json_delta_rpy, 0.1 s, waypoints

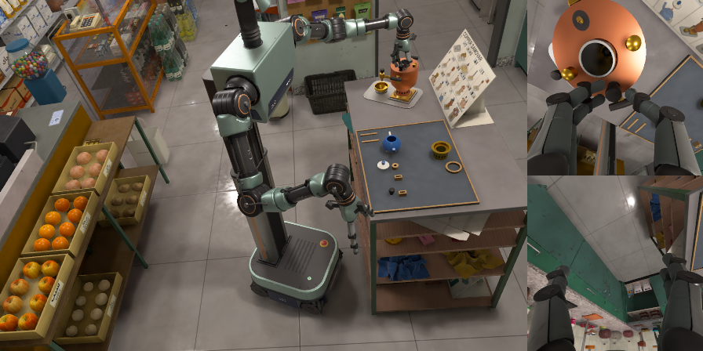R 520 -349 1143, 29 0 -96, 0 100 0, 126, tips 0 -75 146, 12 74 147, -12 74 147. L 416 687 1083, 0 0 -100, 81 -58 0, 27, tips 0 23 145, 12 -21 146, -12 -22 146. Base. Camera 768 -1124 2268, -42 57 -70, 89 42 -19

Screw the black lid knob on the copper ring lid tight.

{"right": {"position": {"x": 0.0, "y": 0.0, "z": 0.1}, "rotation": {"roll": 0.1, "pitch": 0.2, "yaw": 0.0}, "thumb": {"thumb_x": 0.0, "thumb_y": 0.1, "thumb_z": 0.0}, "index": {"index_x": 0.0, "index_y": -0.1, "index_z": 0.0}, "middle": {"middle_x": 0.0, "middle_y": -0.1, "middle_z": 0.0}}, "left": {"position": {"x": -0.1, "y": -0.1, "z": 0.3}, "rotation": {"roll": -0.1, "pitch": 0.0, "yaw": 0.2}, "grip": 0.21, "thumb": {"thumb_x": 0.0, "thumb_y": -1.4, "thumb_z": 0.0}, "index": {"index_x": 0.0, "index_y": 1.4, "index_z": 0.0}, "middle": {"middle_x": 0.0, "middle_y": 0.6, "middle_z": -0.1}}, "base": {"forward": -0.1, "left": 0.0, "turn_left": 0.1}}
